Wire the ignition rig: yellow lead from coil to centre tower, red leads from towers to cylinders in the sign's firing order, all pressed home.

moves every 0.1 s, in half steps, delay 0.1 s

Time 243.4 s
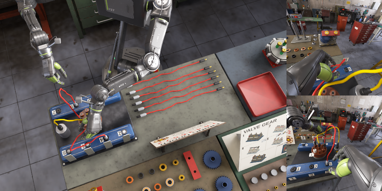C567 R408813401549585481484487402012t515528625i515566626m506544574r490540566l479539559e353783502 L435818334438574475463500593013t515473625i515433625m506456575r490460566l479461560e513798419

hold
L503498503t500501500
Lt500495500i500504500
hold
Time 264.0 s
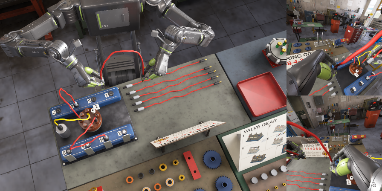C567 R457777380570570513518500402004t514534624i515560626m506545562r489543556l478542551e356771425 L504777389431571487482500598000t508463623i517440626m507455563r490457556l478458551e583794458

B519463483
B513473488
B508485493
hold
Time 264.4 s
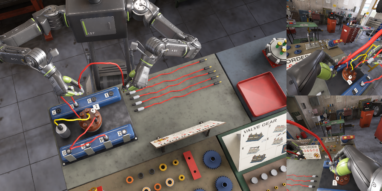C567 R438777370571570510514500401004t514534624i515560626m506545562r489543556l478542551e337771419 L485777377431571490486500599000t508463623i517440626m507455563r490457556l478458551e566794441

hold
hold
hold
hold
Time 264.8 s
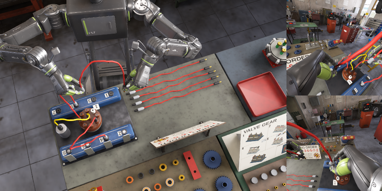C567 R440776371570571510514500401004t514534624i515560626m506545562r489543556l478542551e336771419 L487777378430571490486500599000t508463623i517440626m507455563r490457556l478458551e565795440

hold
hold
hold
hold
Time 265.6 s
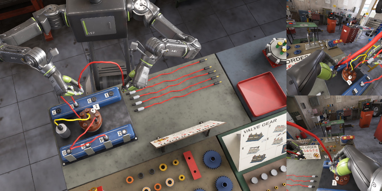C567 R439777371570571510514500401004t514534624i515560626m506545562r489543556l478542551e336771419 L486777377430571490486500599000t508463623i517440626m507455563r490457556l478458551e564794439

R472498418500492500500 L472500454500498500500
R463498396500490500500 L463500444
R463498396500492500500t503512497 L463500444500498500500
R465500402500492500500t503515496i503485495 L465500446
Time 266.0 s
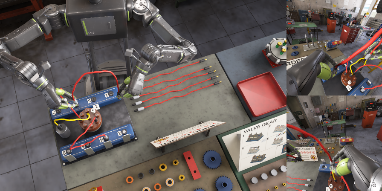C567 R433777353569571514519501402004t514534624i515560626m506545562r489543556l478542551e339773416 L480777367430571490486500599000t508463623i517440626m507455563r490457556l478458551e559794433

R467502406498492500500t503517495i503483494e544502462 L469502450t503488497i501512496
R469510406498492500500t502519493i503481493e550504463 L468510452500498502500t504489497i501511496
R471526410498494500500t502521492i503478491e554506461 L470522452500496502500
R476556429498496500500t503523491i504476490 L478546463
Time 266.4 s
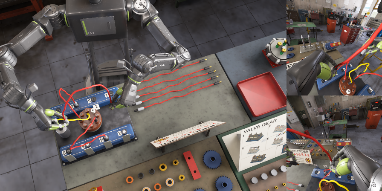C567 R426779332568570519525501403003t515534624i515560626m506545562r489543556l478542551e348774408 L473779356430571490485499599000t508463623i517441626m507455563r490457556l478458551e550793425

R484578453498498500500t504524491i505475490 L485562477t503489497
R493596480 L494578492
R498598496 L500580502
R500602502t503520493i504479492 L502582506
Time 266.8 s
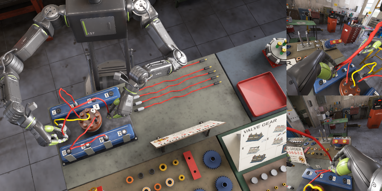C567 R423798323568570520527501404003t515534624i515560626m506545562r489543556l478542551e353782404 L470793350430571489484499599000t508463624i517441626m507455563r490457556l478458551e547800425

R502602502t502513496i503485495e498546506 L502580506
R500596502t501512496i502487496 L502574504
R502590502 L502564502
R510584505i501487496 L500544502e503518512
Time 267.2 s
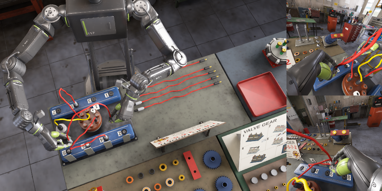C567 R423819324568570520527501404004t515534624i516560626m506545562r489543556l478542551e352792406 L470810351430570489484500599000t508463624i517441626m507455563r490457556l478458551e549810430

R524576507i502486495 L502522502
R547556515500500502500 L502508504
R565532519
R563514517i503485495e521502489
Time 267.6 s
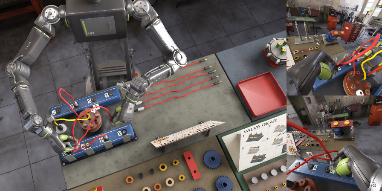C567 R430834326568571520527501404004t514533624i515560626m506545562r489543556l478542551e354800407 L470815351430570489484500599000t508463624i517441626m507455563r490457556l478458551e550813432

R547508515t501512497i502486496e517496489
R526500509 L500496502
hold
hold
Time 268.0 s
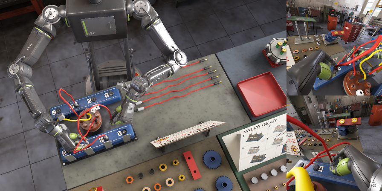C567 R438836328568571520527501404004t514533625i516559626m506545562r489543556l478542551e357800405 L470815351430570489484500599000t508463624i517441625m507455563r490457556l478458551e549813432

hold
hold
hold
R502496502
hold
hold
R502498502
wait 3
R496504504506500506500
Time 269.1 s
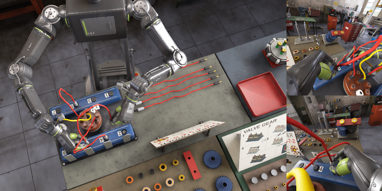C567 R438836327568571520527501404004t514533625i516559626m506545562r489543556l478542551e357800405 L470815351430570489484500599000t508463624i517441625m507455563r490457556l478458551e549813432

R494510504511500513500
R496508504509500511500
R500504504
hold
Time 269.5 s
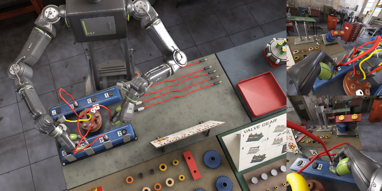C567 R437838328564573524527508404004t514533625i516559626m506545562r489543556l478542551e358798404 L470815351430570489484500599000t508463624i517441625m507455563r490457556l478458551e549813432

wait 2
R500500502
R500504502
R502504502
R502504502
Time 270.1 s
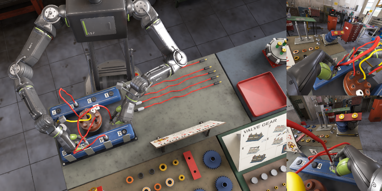C567 R437839328563574524527508404004t514533625i516559626m506545562r489543556l478542551e358799404 L470815351430570489484500599000t508463624i517441625m507455563r490457556l478458551e549813432

R500504502
R500504502
R500506502
R502506504
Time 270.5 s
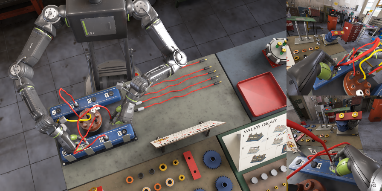C567 R437840328563574524527508404004t514533625i516559626m506545562r489543556l478542551e359799404 L470815351430570489484500599000t508463624i517441625m507455563r490457556l478458551e549813432

R502502504
R502496504
hold
R500496502
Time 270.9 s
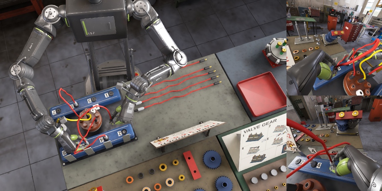C567 R437841328563574524527508404004t514533625i516559626m506545562r489543556l478542551e359800404 L470815351430570489484500599000t508463624i517441625m507455563r490457556l478458551e549813432

hold
hold
hold
R500506502t503516495i503484494
R500516502t503520493i504480492
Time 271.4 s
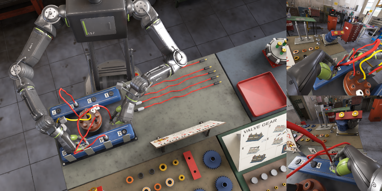C567 R437841328563574524527508404004t514533625i516559626m506545562r489543556l478542551e359800404 L470815351430570489484500599000t508463624i517441625m507455563r490457556l478458551e549813432

R498528506t503521493i504479492
R495536512t502525491i503476490
R493534516t503528489i502473487
R493538520t503531487i502469485
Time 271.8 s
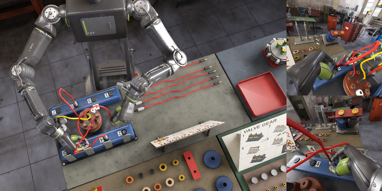C567 R437844328564573523527507404004t515533625i520558626m506545562r489543556l478542551e359802405 L470815351430570489484500599000t508463624i517441625m507455563r490457556l478458551e549813432

R499538516t503533484i503465481
R503540510t504535482i506461478
R502540504t504537481i506460477
R496530502
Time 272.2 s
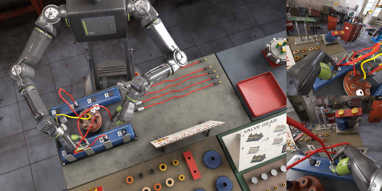C567 R437846329565573522526506404002t515536624i517560627m506545562r489543556l478542551e358804405 L470815351430570489484500599000t507463624i517441625m507455563r490457556l478458551e549813432

R488530505
R485530509
R487530511
R493528514
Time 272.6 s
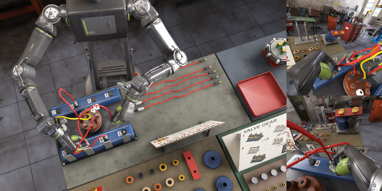C567 R437846328565573523527506404002t516535624i517560627m506545562r489543556l478542551e359804405 L470815351430570489484500599000t507463624i517441625m507455563r490457556l478458551e549813432

R498512508
R500498502
R500496500
hold
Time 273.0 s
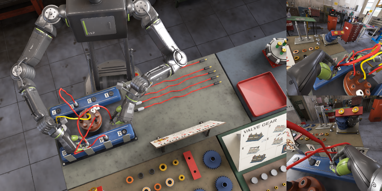C567 R437846328564573524527507404002t515535624i517560627m506545562r489543556l478542551e359803405 L470815351430570489484499599000t507463624i517441625m507455563r490457556l478458551e549813432

hold
Rt505534484i506463481m500500501r500500501
Rt503518493i503479491m500500504r500499504l501499503
Rt501500499i499499498m500499509r501498508l501498507
Rt501493500i498506499m500499507r500498505l501498505
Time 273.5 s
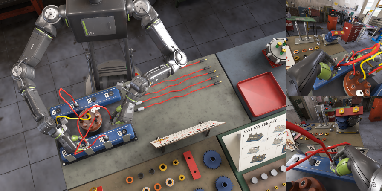C567 R437846328564573524527508404002t514535624i517560627m506545563r490542557l478541552e359803405 L470815351430570489484500599000t507463624i517441625m507455563r490457556l478458551e549813432

Rt501493500i498507499r500500502
Rt501493500i498507499m500500502r500500502l500500502
Rt500497500m500500502l500500502
Ri499506499m500500502
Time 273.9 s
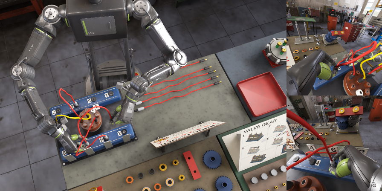C567 R437846329563574524527508404011t515528624i516564625m506544571r490541562l479539557e359803405 L470815351430570489484500599000t507463624i517441625m507455563r490457556l478458551e549813432

Rt500501500i499506500m500500502r500500502l500500501
R500494496m500500502l500500501
R484478491496500496500 L496478500
R457448484491500489500i498506500r500499501e476488509 L488440495
R429430484488496491500 L480412493
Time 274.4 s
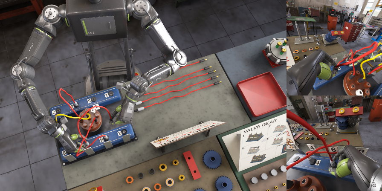C567 R436845328564573523527506404012t515528624i515565625m506544574r490541565l478539559e358803405 L470814351430570489484499599000t507463624i517441625m507455563r490457556l478458551e549813431

R412436493490492501500i499504501 L472404493500504498500
R412450503491488514500i500498501 L460416490504510498500
R419464512489482521500i501496500 L445432481510518497500
R431474516489480525500 L433454474514524497500
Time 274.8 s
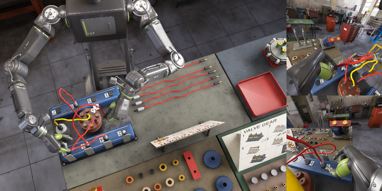C567 R419833326562576520532499405015t515528624i514571626m507544574r490540566l478539559e350798408 L464796348430571492487498599000t507463624i517441625m507455563r490457556l478458551e543802422

R437482519488480529500 L429474472514528497500
R441482521488478529500e484470507 L431490472514528495500
R443482521488478529500e486470505 L433496474514528495500
R455484518489484521500 L437498477514526497500t503488496i501512496
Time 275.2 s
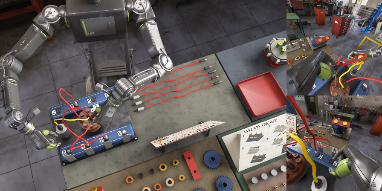C567 R404829329542588521546499411013t515528624i515567625m507544574r490540566l478539559e346793411 L449790343434573514506487599000t507463624i517441625m507455563r490457556l478458551e526792412

R479492511495492512500 L441502479512524497500t503485495i502514495
L451500483510520497500t502483494i502516494
R504496502500500500500 L474500493506512498500t503486495i501514495e444458497
L496500500t504484495i501516494
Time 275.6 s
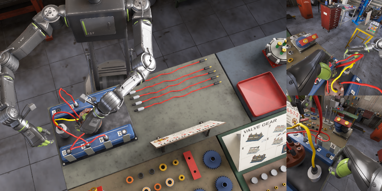C567 R397828331531593520553500415013t515528624i515567625m507544574r490540566l478539559e343790412 L436789339440573533524477594000t506462623i517441626m507455563r490457556l478458551e506781408

Lt506491498i501511497
hold
hold
hold
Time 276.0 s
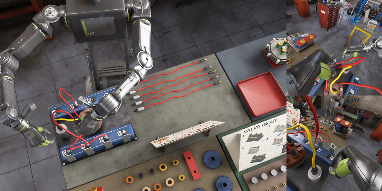C567 R397827331532593520553500415013t515528624i515567625m507544574r490540566l478539559e343790412 L435789338441573534526477594000t505463623i516441626m507455563r490457556l478458551e505779408

hold
hold
L504502504500500502500
L506528508502498508500e518526499
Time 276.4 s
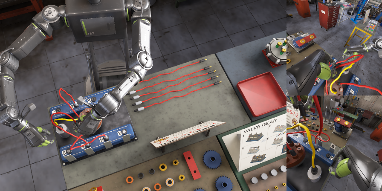C567 R397828331532593520553500415013t515528624i515567625m507544574r490540566l478539559e343790412 L435790338441573534526477594000t506463623i516441626m507455563r490457556l478458551e504779408

L505558510505498514500e532552504
L507574510505498514500t504488497i501512496e530562506
L506574508t505490497i501511496
L502570508500500504500
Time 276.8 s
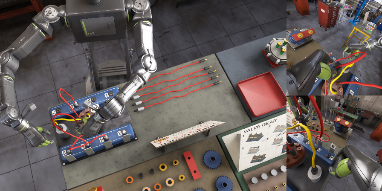C567 R397828331532593520553500415013t515528624i515567625m507544574r490540566l478539559e343790412 L435800339435567536526476593000t506463623i516441626m507455563r490457556l478458551e510788409

L499570512
L500554530
L501538550
L501522552t509489497
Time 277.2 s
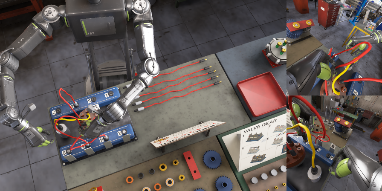C567 R397828331532593520553500415013t515528624i515567625m507544574r490540566l478539559e343790412 L435815342434566536527476593001t507464623i516441626m507455563r490457556l478458551e514799411

L502512544t509488497i502512496
L501504528t508489497i501511496
Lt505486496i502513495
Lt504484495i502516494
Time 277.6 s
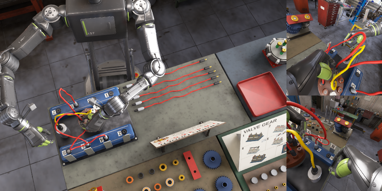C567 R397827331532593520553500415013t515528624i515567625m507544574r490540566l478539559e343790412 L435818350434566536527476593002t512465624i516441626m507455563r490457556l478458551e521805414

L500500504t504481493i503518493
Lt504479492i503520492
Lt504481494i503518494
L502498504498500500500t504478492i504521492
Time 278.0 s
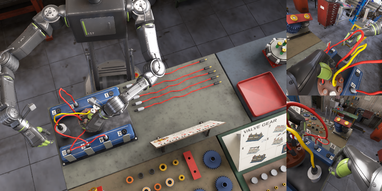C567 R397828331532593520553500415013t515528624i515567625m507544574r490540566l478539559e343790412 L435819350434566536527476593002t513465624i516441625m507455563r490457556l478458551e521805414

L502500502490500499500t504476491i504523490
L502502500480498499500i504524490e516506507
L504504500474498501500
L504504500474500501500t506477491
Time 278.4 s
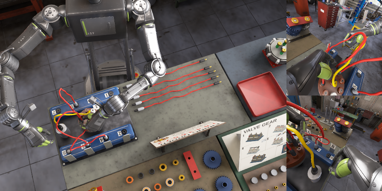C567 R397828331532593520553500415013t515528624i515567625m507544574r490540566l478539559e343790412 L435819350434569531527482595000t511463624i519441626m507455563r490457556l478458551e522805414

L502504502484500499500
R502498502 L502504502
hold
L500502504
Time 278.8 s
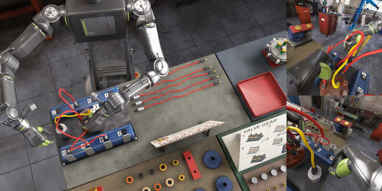C567 R397828331532593520553500415013t515528624i515567625m507544574r490540566l478539559e343790412 L436820349435572523526494596000t511464624i516441626m507455563r490457556l478458551e525807416

L500500504
hold
hold
L500500508
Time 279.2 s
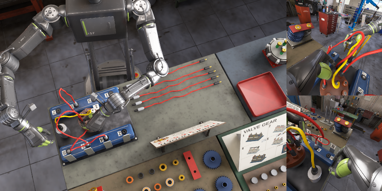C567 R397828331532593520553500415013t515528624i515567625m507544574r490540566l478539559e343790412 L436821349435572523527493596000t511464624i516441626m507455563r490457556l478458551e525807416

L499502510
L500506508
L500506506
L500506504
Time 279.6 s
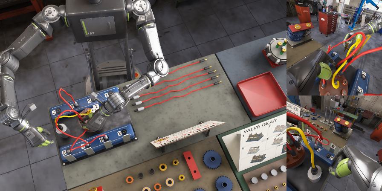C567 R397828331532593520553500415013t515528624i515567625m507544574r490540566l478539559e343790412 L435821350435572523527493596000t511464624i516441626m507455563r490457556l478458551e525808416

L500508504
L500508504
L502508504
hold
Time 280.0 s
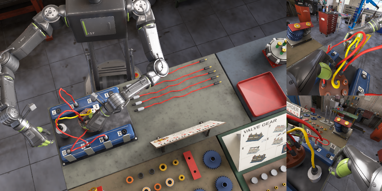C567 R397828331532593520553500415013t515528624i515567625m507544574r490540566l478539559e343790412 L435823350435572523527493596000t511464624i516441626m507455563r490457556l478458551e525809417

L500500504
hold
hold
hold
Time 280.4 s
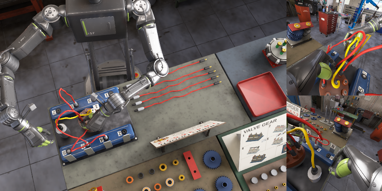C567 R397828331532593520553500415013t515528624i515567625m507544574r490540566l478539559e343790412 L435823350435572523527493596000t511464624i516441626m507455563r490457556l478458551e525809417

L500506504t508467484i507533483
L500512502t509463481i508536480
L502522504i508536479
L506530508
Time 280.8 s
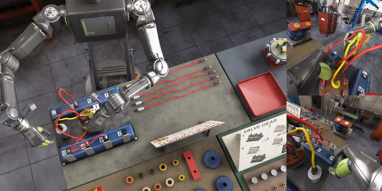C567 R397828331532593520553500415013t515528624i515567625m507544574r490540566l478539559e343790412 L435823350435572523527494596000t511463624i516441626m507455563r490457556l478458551e525809417

L507534512i508536479
L507534514
L499536512
L496536506
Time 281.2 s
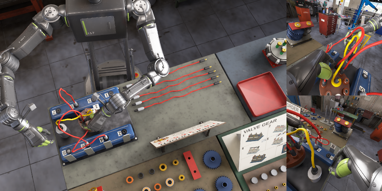C567 R397828331532593520553500415013t515528624i515567625m507544574r490540566l478539559e344790412 L436825350433571522527496596000t512463624i517441626m507455563r490457556l478458551e526811418

L498536502
L502536498
L508536500
L512534507
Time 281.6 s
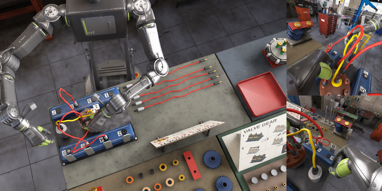C567 R397827331532593520553500415013t515528624i515567625m507544574r490540566l478539559e344790412 L436826349433571522527495596000t514464624i516442625m507455563r490457556l478458551e525811418

L507528512
L503524514
L497512510
L496500506
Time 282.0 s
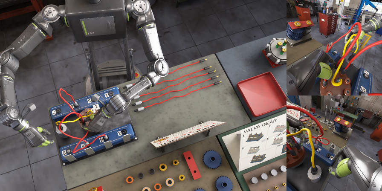C567 R397828331532593520553500415013t515528624i515567625m507544574r490540566l478539559e344790412 L436826350434571522527495596000t514463624i516441626m507455563r490457556l478458551e526812418

L496500506
L498500506
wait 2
Lt507466483i507533482m500500501r500500501l500500501
Lt504481492i503519492m500499504r500500503l501501503
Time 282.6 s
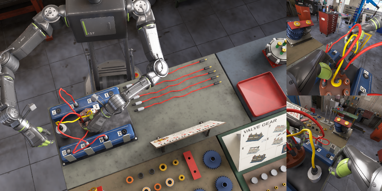C567 R397828331532593520553500415013t515528624i515567625m507544574r490540566l478539559e343790412 L436826349435572523526494596000t513464624i516441625m507455563r490457556l478458551e525811417

Lt503500499i500501499m500501508r500502507l501502507
Lt502507500i499494500m499501510r500502508l500501505
Lt503508500m499501509r500502508l500501503
Lt503508501i500495500m499500507r500501507l500500502
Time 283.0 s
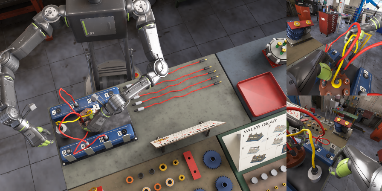C567 R397828331532593520553500415013t515528624i515567625m507544574r490540566l478539559e343790412 L436826350435572523526494596005t514467624i515437625m506457571r490459562l478460557e525811417

Lt502507500i500498500m500499505r500500505
Lr500500505l500500502
Lt500503500i499501500
L498498502i500501500
